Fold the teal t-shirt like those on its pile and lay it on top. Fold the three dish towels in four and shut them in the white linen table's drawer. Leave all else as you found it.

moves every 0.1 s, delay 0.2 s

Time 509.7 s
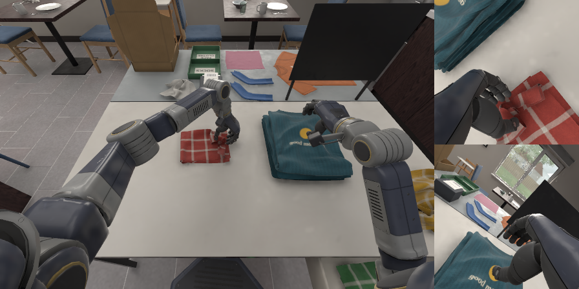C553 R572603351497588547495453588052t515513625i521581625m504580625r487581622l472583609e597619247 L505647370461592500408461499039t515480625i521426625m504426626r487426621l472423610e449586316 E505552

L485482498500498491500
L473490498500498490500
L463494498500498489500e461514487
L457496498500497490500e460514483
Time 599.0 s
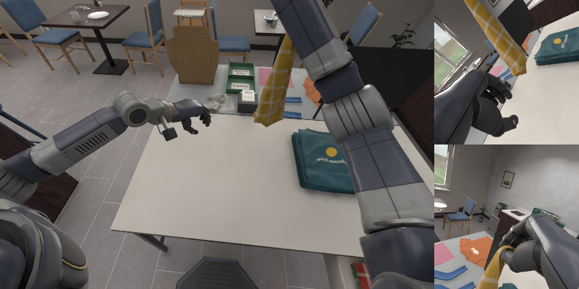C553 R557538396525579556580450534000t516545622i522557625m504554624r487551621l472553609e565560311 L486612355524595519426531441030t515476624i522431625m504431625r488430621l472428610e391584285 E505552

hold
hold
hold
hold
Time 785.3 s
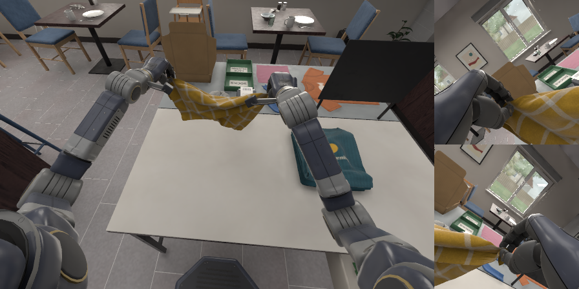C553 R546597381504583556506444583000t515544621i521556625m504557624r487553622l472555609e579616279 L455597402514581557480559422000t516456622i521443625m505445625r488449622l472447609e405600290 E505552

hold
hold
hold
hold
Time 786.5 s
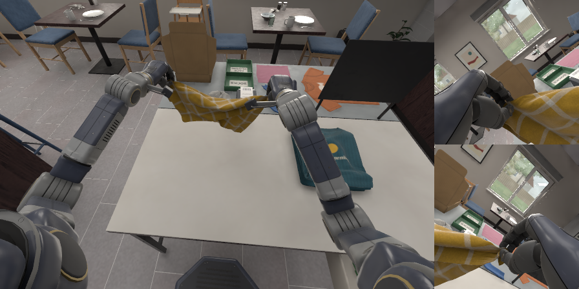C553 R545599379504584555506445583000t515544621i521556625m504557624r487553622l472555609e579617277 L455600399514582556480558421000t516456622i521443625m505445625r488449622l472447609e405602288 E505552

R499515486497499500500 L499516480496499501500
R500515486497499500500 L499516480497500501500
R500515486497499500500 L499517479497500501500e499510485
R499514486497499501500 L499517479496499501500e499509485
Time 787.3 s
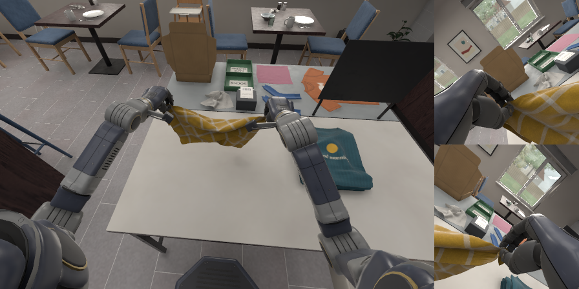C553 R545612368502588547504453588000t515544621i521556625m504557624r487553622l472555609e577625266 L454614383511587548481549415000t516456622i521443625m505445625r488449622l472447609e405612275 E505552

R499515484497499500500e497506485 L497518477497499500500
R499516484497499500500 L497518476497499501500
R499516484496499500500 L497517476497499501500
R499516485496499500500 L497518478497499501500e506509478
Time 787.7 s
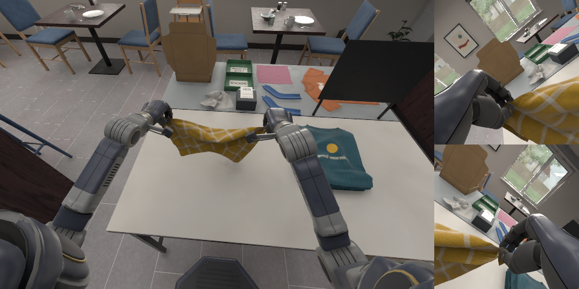C553 R544620361501591542502458591000t515544621i521556625m504557624r487553622l472555609e575628259 L452623373509590543482544412000t516456622i521443625m505445625r488449622l472447609e408619265 E505552

R500516487497500500500 L497519481497499501500e506507480
R499516490497499500500 L498519485496500501500e508507484
R500517492496499500500 L499520489497500501500e509506488
R500519495 L499522496497499501500
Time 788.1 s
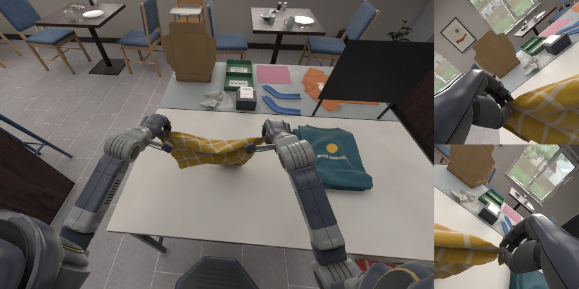C553 R544627355501593537502463593000t515544621i521556625m504557624r487553622l472555609e571631251 L451632364507592540483540410000t516456622i521443625m505445625r488449622l472447609e412624255 E505552

R500519498498500500500 L500523503497499500500
R500518499497500500500 L501523508497500500500
R500517500 L501521512498500500500
R500517500499500500500 L502519514498500501500
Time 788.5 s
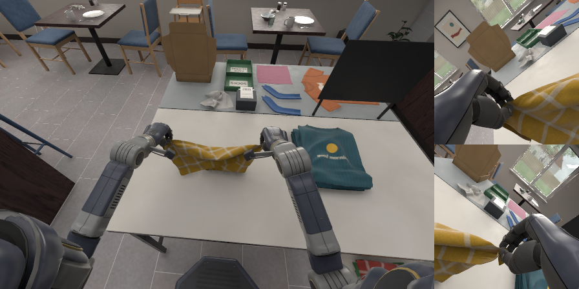C553 R543636354501594533501467594000t515544621i521556625m504557624r487553622l472555609e568632247 L451642364507593535483536408000t516456622i521443625m505445625r488449622l472447609e415626252 E505552

R499516500499500500500 L502518516498499501500
R498516500498500501500 L502518518498499500500
R497515501 L502518519498499500500
R497515502499500500500 L502517520498499501500
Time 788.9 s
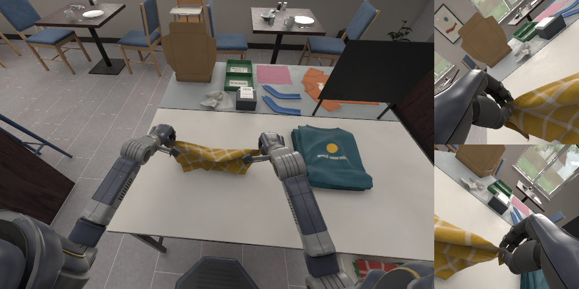C553 R543642354501595531501469595000t515544621i521556625m504557624r487553622l472555609e566633244 L451650369506595532483533407000t516456622i521443625m505445625r488449622l472447609e415625257 E505552

R497515501498500500500 L502516520497500501500
R497514501 L502515519498500501500
R498513501499500500500 L502516518498499500500
R498514500 L502516519498499500500
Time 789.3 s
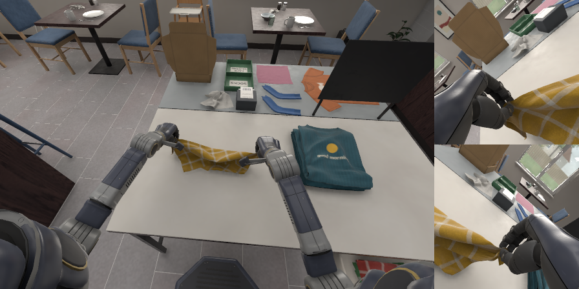C553 R542650355500596528501472596000t515544621i521556625m504557624r487553622l472555609e565633244 L452659380505596527484528405000t516456622i521443625m505445625r488449622l472447609e414622267 E505552

R497514501499500500500 L503516519498499501500
R497514501 L503517518e505489525
R498514501499500500500 L504517519499500500500e506488525
R498514500 L504516519498500500500e510488526
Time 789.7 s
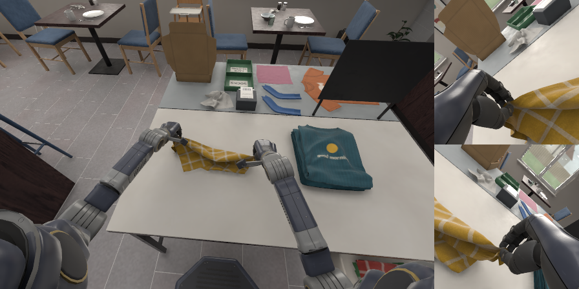C553 R540657356500596526501474596000t515544621i521556625m504557624r487553622l472555609e565633244 L453667388504597524485524404000t516456622i521443625m505445625r488449622l472447609e416618278 E505552

R498513500499500500500 L504515518498499500500e512489525
R498510500 L503511515499499501500
R499506500499500500500 L502507510499499501500
R500503500 L501503504
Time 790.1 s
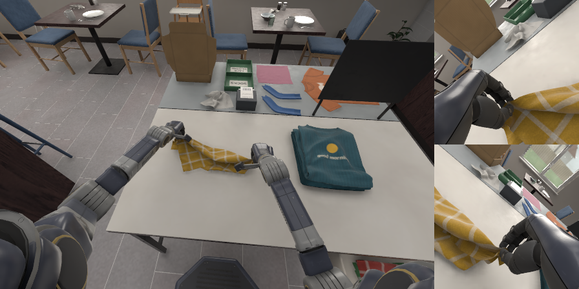C553 R539663356500597525501475597000t515544621i521556625m504557624r487553622l472555609e565633244 L454674397503598521485521403000t516456622i521443625m505445625r488449622l472447609e419613288 E505552

R500500499 L501500500
hold
hold
hold
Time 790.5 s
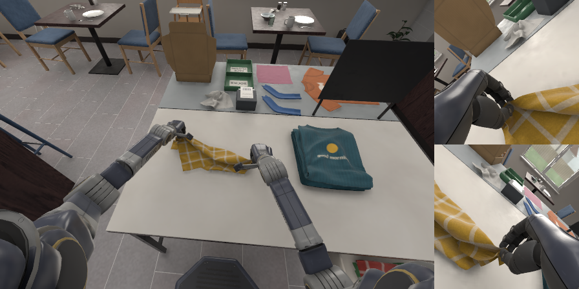C553 R539664356500597524501476597000t515544621i521556625m504557624r487553622l472555609e565633245 L455676399503598520486520403000t516456622i521443625m505445625r488449622l472447609e422611292 E505552

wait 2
Lt501489496i499511496m500504498r500499500
Lt500497499i499506498m500501499r500496500l500497500
Lt500508502i500499499m500496500r500492500l499492500
Lt499511503i500497500m500495501r500492500l500492500
Lt500512503i500496500m500495501r500494500l500494500
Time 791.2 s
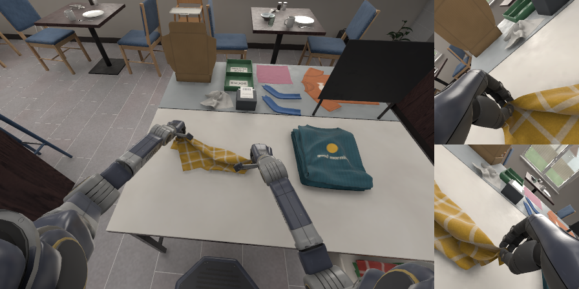C553 R539664356500597524501476597000t515544621i521556625m504557624r487553622l472555609e565633245 L455676399503598520486520403000t516456622i521443626m504445625r488448622l472446609e422611292 E505552

Lt500505501i500498500m500498500
Lt500505500i500495500m500496500r500495500l500494500
hold
hold
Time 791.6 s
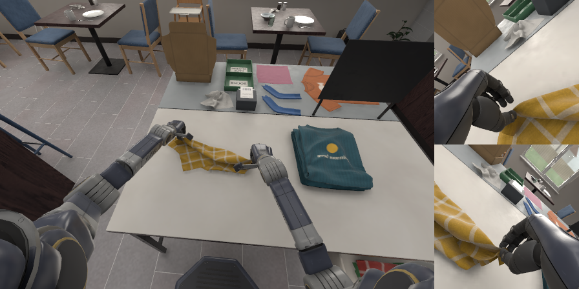C553 R539664356500597524501476597000t515544621i521556625m504557624r487553622l472555609e565633245 L455676399503598520486520403012t515467625i521440625m504439625r488440622l472438609e422611292 E505552

Lt500501500i500499500l501500500
L500498499t500504500i500496500m500496500r500496500l500497500
L500497499t500501500i500499500m500499500r500499500l500499500
L500488497499498500500t500506500i500495500m500495500r500495500l500495500
L500473495498496500500t500501500i500499500m500499500r500499500l500499500
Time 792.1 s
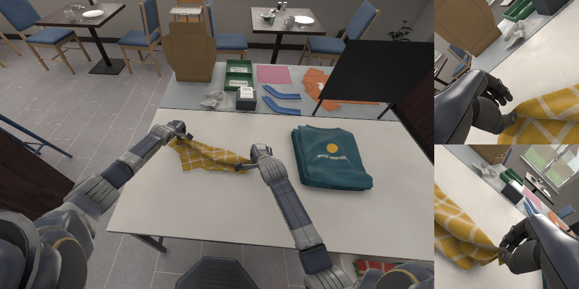C553 R539664356500597524501476597000t515544621i521556625m504557624r487553622l472555609e565633245 L455675399503598520486520403020t515471624i521435625m504435625r488435622l473433609e422611292 E505552

L501471492497495500500t500505500i500496500m500495500r500495500l500495500
L501480489497494500500t500501500i500499500m500499500r500499500l500499500
L503491483497492500500t500503500i500498500m500498500r500498500l500497500
L505498477496491500500t500501500l500499500
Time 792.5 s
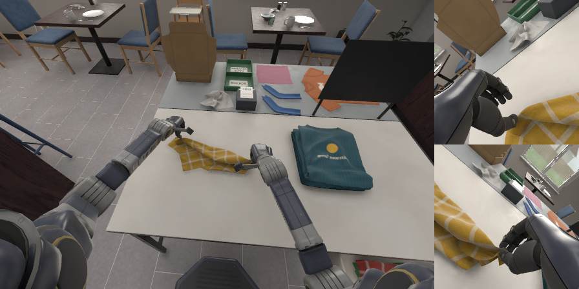C553 R539664356500597524501476597000t515544621i521556625m504557624r487553622l472555609e565633245 L455667397502598518491518402028t515474624i521432625m504432625r488431622l472429610e420611291 E505552

L507501472496491500500e502510487
L509502468496491500500
L510504466496491500500
L510506467495491500500
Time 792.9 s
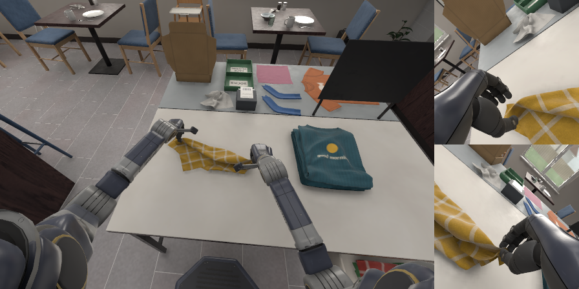C553 R539664356500597524501476597000t515544621i521556625m504557624r487553622l472555609e565633245 L457665388500599513504513401032t515477624i521430625m504430626r488429622l472427610e420616285 E505552

L508508471495491500500
L506510475496492500500
L505515479497494500500
L504521482498496500500e505507490
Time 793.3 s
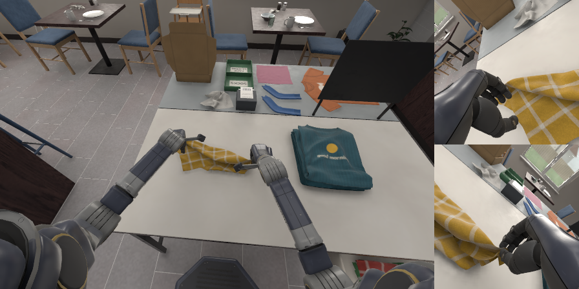C553 R539665356500597524501476597000t515544621i521556625m504557624r487553622l472555609e565633245 L460667375499600507516507402032t515477624i521430625m504430626r488429622l472427610e423622278 E505552

L503522485498497500500e503505493
L502518489498497500500
L502512494
L501505497
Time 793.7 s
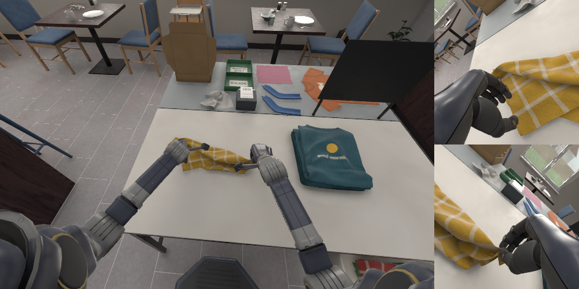C553 R539664356500597524501476597000t515544621i521556625m504557624r487553622l472555609e565633245 L462675366499600503525503403032t515477624i521430625m504430626r488429622l472427610e426625272 E505552

hold
hold
hold
L500501500
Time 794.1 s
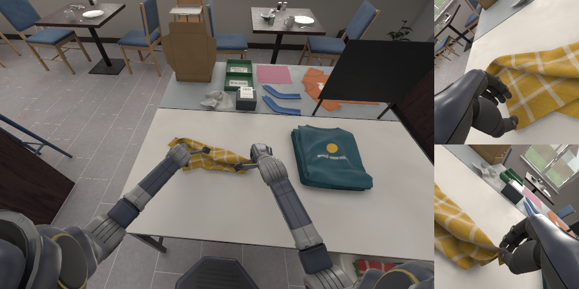C553 R539664356500597524501476597000t515544621i521556625m504557624r487553622l472555609e565633245 L463679364499600501527501404032t515477624i521430625m504430626r488429622l472427610e427626271 E505552

L500504500
L500507499
L500510499
L500511500
L500510499
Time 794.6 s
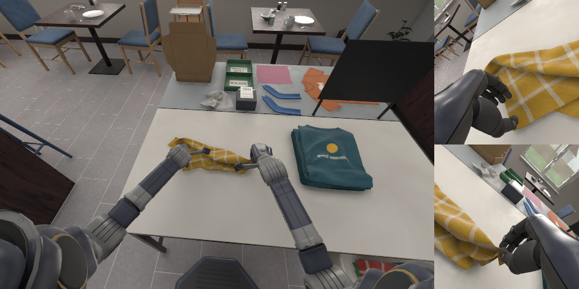C553 R539664356500597524501476597000t515544621i521556625m504557624r487553622l472555609e565633245 L463681365499600501527501404032t515477624i521430625m504430626r488429622l472427610e427626271 E505552

L500508499
L500506499
hold
hold
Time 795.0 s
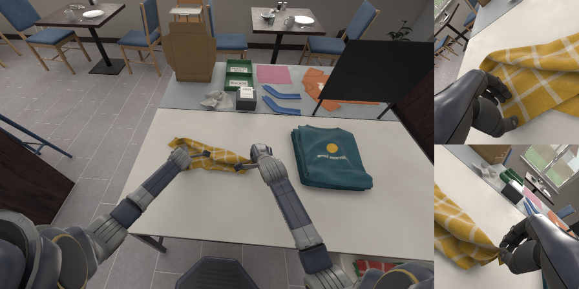C553 R539664356500597524501476597000t515544621i521556625m504557624r487553622l472555609e565633245 L463686365499600501527501404032t515477624i521430625m504430626r488429622l472427610e428626272 E505552

hold
Lt501497500i500503500m500502500r500502500l500503500
Lt501492498m500502499r500506500l500506500
Lt502484496i500507498m500504498
Lt502480494i499510497m500506498r500505500l500504500
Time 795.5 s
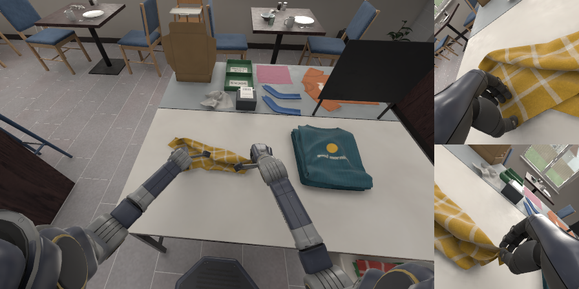C553 R539664356500597524501476597000t515544621i521556625m504557624r487553622l472555609e565633245 L463686365499600501527501404030t515476624i521431625m504431625r488430622l472429610e428626272 E505552

Lt501486496i500508498
Lt501492498i500505499m500504500r500502500l500502500
Lt500496500i500503500m500503500r500502500l501503500
Lt498515505i500493502m500497502r500502500
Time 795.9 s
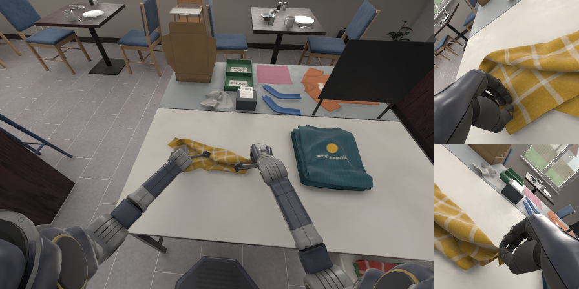C553 R539664356500597524501476597000t515544621i521556625m504557624r487553622l472555609e565633245 L463687365499600501527501404002t517456619i521441623m504437623r488436622l472434610e428626272 E505552

Lt499508504i500497502m500498501r500503500l500503500
Lt499510504i500497502m500500501r500501500l500501500
Lt500500501i500499501m500500501r500501500l500501500
Lt501491498i500504499m500503500r500501500l500502500
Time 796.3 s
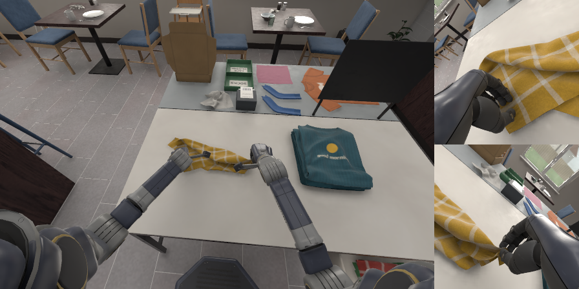C553 R539664356500597524501476597000t515544621i521556625m504557624r487553622l472555609e565633245 L463687365499600501527501404012t515464623i521438625m504436624r488439622l472437610e428626272 E505552

Lt502482493i500509497m500505498r500502500
Lt502483493i500509497m500506498r500503500l500502500
Li500506498l500502500
Lt501493498
Lt499512505i500496502m500496502r500501500
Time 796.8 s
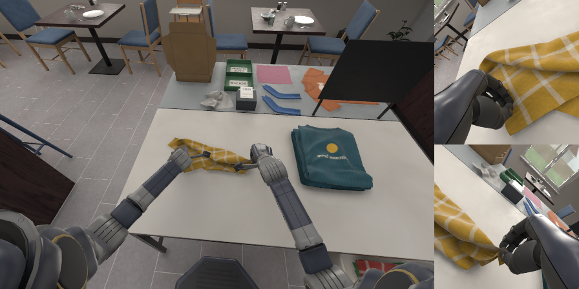C553 R539664356500597524501476597000t515544621i521556625m504557624r487553622l472555609e565633245 L463687365499600501527501404000t516454620i521443623m504440624r488441622l472439610e428626272 E505552

Lt500504502i499500500m500498501r500501500l500501500
Lt499512504i500499501m500499502r500498500l500498500
Lt499504502i500498501m500498501r500501500l500501500
Lt500497499i500501500m499500500
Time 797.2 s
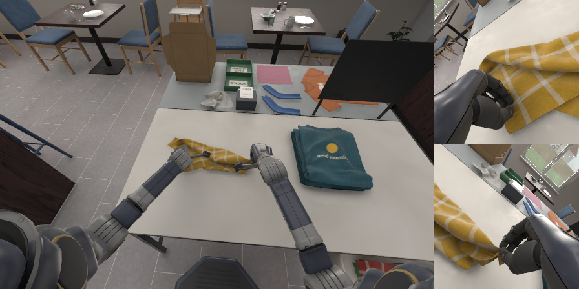C553 R539664356500597524501476597000t515544621i521556625m504557624r487553622l472555609e565633245 L463687365499600501527501404002t516458622i521442624m504441624r488443622l472441610e428626272 E505552

Lt500501500i500499500m500499500l500503500
Lt501494498i500503499m500502500r500502500
Lt501488496i500507498m500504499
Lt502483493i500509497m500505498
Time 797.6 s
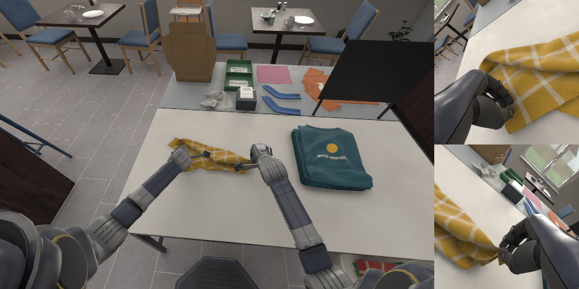C553 R539664356500597524501476597000t515544621i521556625m504557624r487553622l472555609e565633245 L463687365499600501527501404003t515459623i521441625m504441625r488444622l472442610e428626272 E505552

Lt499508503i500499502m500501501r500498500l500498500
Lt500504501i500499500m500499501r500501500l500501500
Lt501497499i499503499m500500501r500502500l500502500
Lt500500502i500504501m500504501r500505500l500506500
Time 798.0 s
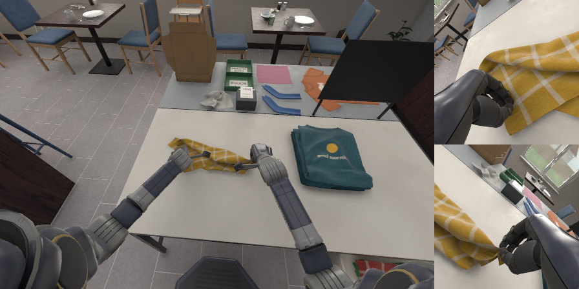C553 R539664356500597524501476597000t515544621i521556625m504557624r487553622l472555609e565633245 L463687365499600501527502404000t515456622i521444625m504444624r488444622l472442610e428626272 E505552

Li500502501r500506500l501506500
Lt500501502i500504501m500504501r500506500l501506500
L500501499t500495500i500506499m500505500
Li500507499m500506500
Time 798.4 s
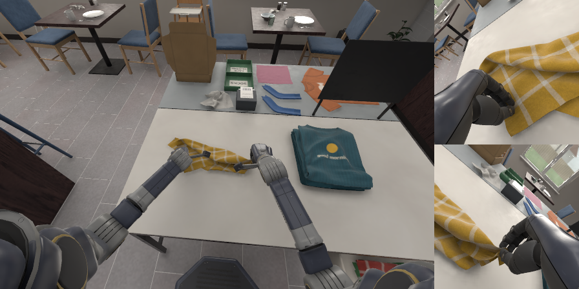C553 R539664356500597524501476597000t515544621i521556625m504557624r487553622l472555609e565633245 L463686365499600501527502404000t515458625i521446626m504447626r488450622l472448610e428626272 E505552

Lt501493498m500502499
Lt502482494i499512496m500505498
Lt503474490i498515494m501507497
Lt503473490m501507497
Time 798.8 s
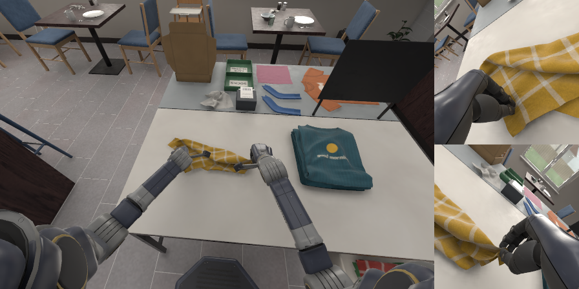C553 R539664356500597524501476597000t515544621i521556625m504557624r487553622l472555609e565633245 L463686365499600501527502404000t514458626i521449626m504452626r488453622l473451610e428626272 E505552

Lt504475490
L500500499
L500499499
hold
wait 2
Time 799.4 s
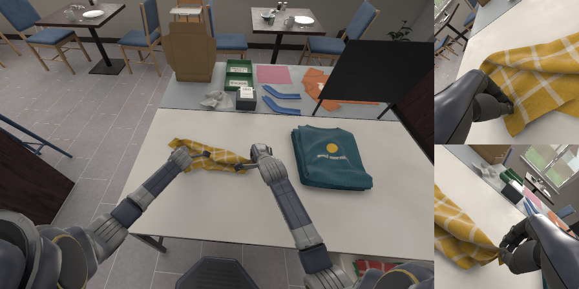C553 R539664356500597524501476597000t515544621i521556625m504557624r487553622l472555609e565633245 L463686365499600501527501404000t513456625i517448626m504453625r488453622l473451610e428626272 E505552

L499495499501501500500
L497490499502502500500
L496484499503503500500
L496481499504504501500
L496480500504504501500e494499494
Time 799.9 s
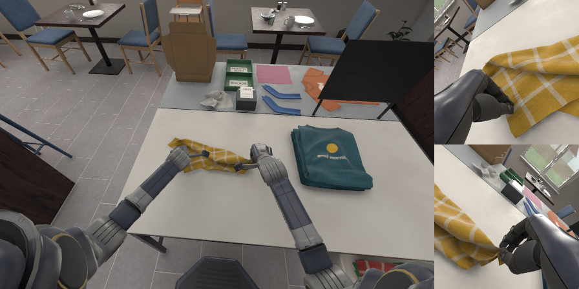C553 R539664356500597524501476597000t515544621i521556625m504557624r487553622l472555609e565633245 L462684365499600503525503403000t513456625i517448626m504453625r488453622l473451610e428627270 E505552

L496480500504505500500t502501499i504501500m500497500r500497500l500496500e493499494
L495479500504505500500e494500493
L495480500504504501500e495501493
L496480499504504501500t501497499i501502499e496500494
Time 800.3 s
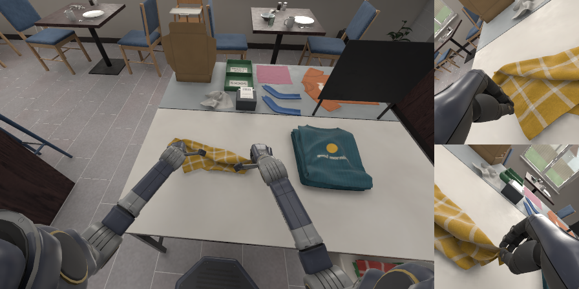C553 R539665356500597524501476597000t515544621i521556625m504557624r487553622l472555609e565633245 L460675366499600509518509402000t514458625i519448626m504452625r488451622l473449610e425627267 E505552

L496480499504504501500t501495499i500502499e495500494
L496484500503504501500
L497489500502503500500t501496499
L499494499i500499500
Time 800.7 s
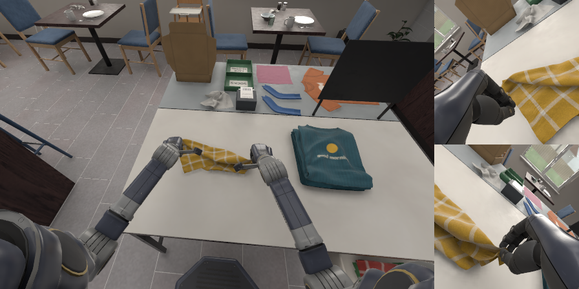C553 R539664356500597524501476597000t515544621i521556625m504557624r487553622l472555609e565633245 L458667366498599515512515402000t514459625i521451625m504450625r488450622l473447610e424627263 E505552

L500498499501500500500t501497499
L500499499
hold
hold
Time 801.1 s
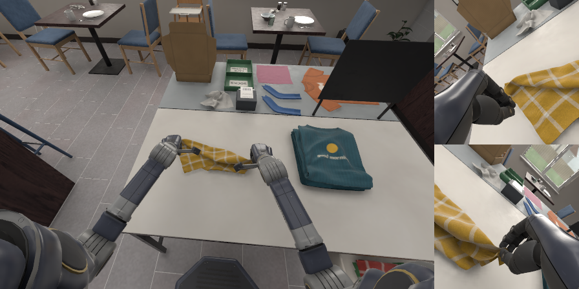C553 R539664356500597524501476597000t515544621i521556625m504557624r487553622l472555609e565633245 L457664366498598517510517402000t514460625i521451625m504450625r488450622l473447610e423627262 E505552

hold
hold
hold
hold
hold
Li501498500
hold
Lt500497499
hold
hold
hold
hold
hold
hold
Lt501497499
Li500498500
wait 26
Lt500497499
hold
hold
hold
hold
hold
hold
L501501499499499500500i500497501
L501504499499498500500t501498499i501495501r500499500
L501506499499497500500t501503499i501493500m500495500r500495500l499495500
L502508499498496499500m500496500l500496500
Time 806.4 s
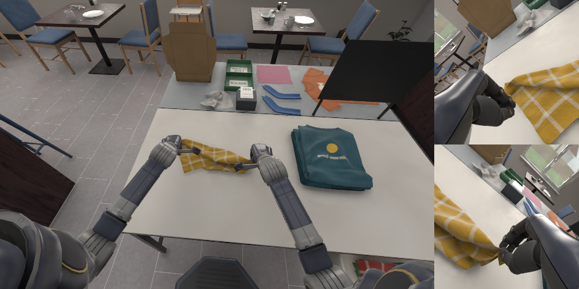C553 R539664356500597524501476597000t515544621i521556625m504557624r487553622l472555609e565633245 L458665366498599517510517402000t514460625i521451625m504450625r488450622l473447610e423627263 E505552

L502509499497496499500t500511500i500491499m500488500r500492499l500492500
L502508500498496500500t500504500i499495500m500495500r500495500l500496500
L502508499498495500500t500510500i499489500m500489500r500489500l499489500
L502508499498495499500t500504500i499495500m500496500r500494500l500494500
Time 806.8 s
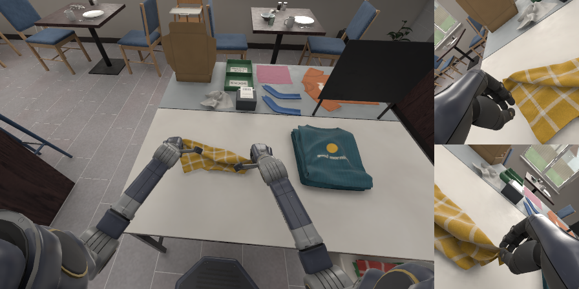C553 R539664356500597524501476597000t515544621i521556625m504557624r487553622l472555609e565633245 L458668366498599514515514402002t514462624i522445625m504446625r488445622l472443610e424627264 E505552

L502508499498495499500t500509500i500490500m500491500r500490500l501492500
L502508499497496500500t501503500i500497500m500497500r500496500
L502508499497496500500t501508500i500492500m500492500r500492500l500491499
L502508500498495499500t501503500i500497500m500497500r500497500l500496499
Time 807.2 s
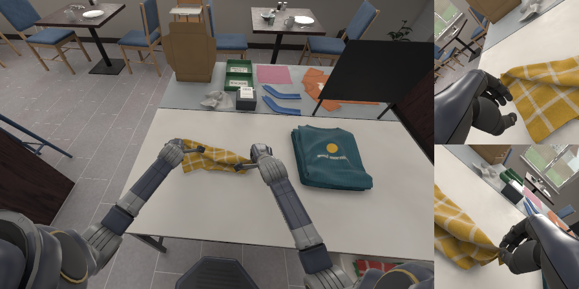C553 R539664356500597524501476597000t515544621i521556625m504557624r487553622l472555609e565633245 L459672366498599510523510403022t514472624i521434625m504435625r488434621l472433610e426627267 E505552

L502508500498495499500t500508500i500492500m500492500r500492500l500492500
L502508499498496500500t500504500i500497500m500496500r500497500l500497500
L502508499498496500500t500508500i500493500m500492500r500492500l500492500
L501509499498496499500t500503500i500497500m500497500r500497500l500497500
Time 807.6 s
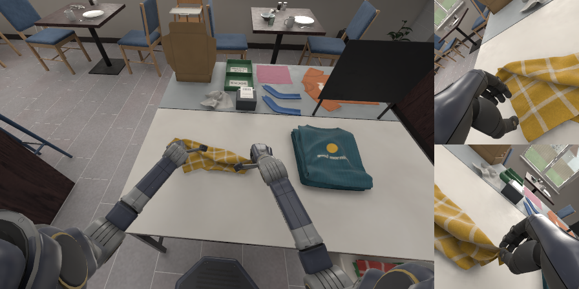C553 R539664356500597524501476597000t515544621i521556625m504557624r487553622l472555609e565633245 L460676366499600506530506405036t515478624i521427625m504428625r488427622l473425609e427627270 E505552

L501507499498496499500t500506500i500494500m500494500r500494500l500495500
L501504499r500496500l500496500
L501501499499499500500l500497500
L500500499
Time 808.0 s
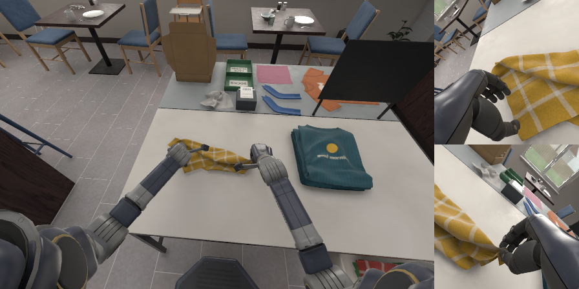C553 R539664356500597524501476597000t515544621i521556625m504557624r487553622l472555609e565633245 L460680366499600503536503407048t515485624i521421625m504421625r488421622l473419609e428626272 E505552

hold
hold
L502505498
L503512497
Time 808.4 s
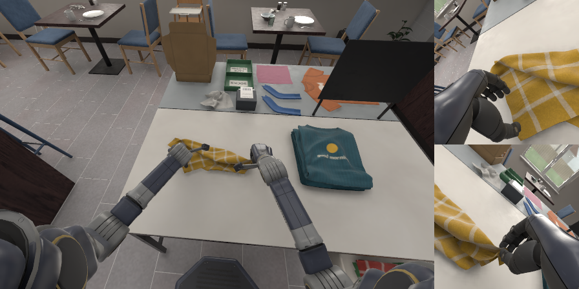C553 R539664356500597524501476597000t515544621i521556625m504557624r487553622l472555609e565633245 L460681366499600502537502407054t515488624i521418625m504418625r488418622l472416609e428626273 E505552

L502515497
L502513497e500499502
L502507498
hold
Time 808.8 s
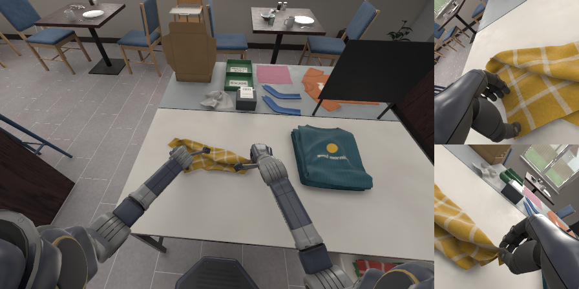C553 R539664356500597524501476597000t515544621i521556625m504557624r487553622l472555609e565633245 L461686365499600501537502407054t515488624i521418625m504418625r488418622l472416609e429626273 E505552

hold
Lt501495500i500502500m500501500r500506500l500506500
Lt501490500i500504500m500502500
Lt501486499i500507500m500504500
Lt501488499r500503500l500502500
